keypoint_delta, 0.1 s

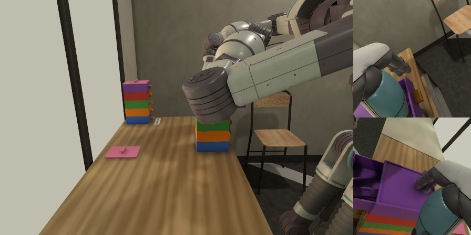R 166 228 1149, 0 100 -1, -34 -1 -94, 119, tips 21 -19 149, 30 135 151, 6 135 152. L 324 210 1049, -1 100 0, 2 0 -100, 119, tips 23 20 149, 29 -130 153, 6 -135 152. Base. Camera 509, -1 31 95, 100 3 0

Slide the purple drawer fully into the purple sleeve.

R499502499502498504503503504t500500500m500499501 L517520490499499498502502498t498498501i500495497m500500500 B500500500
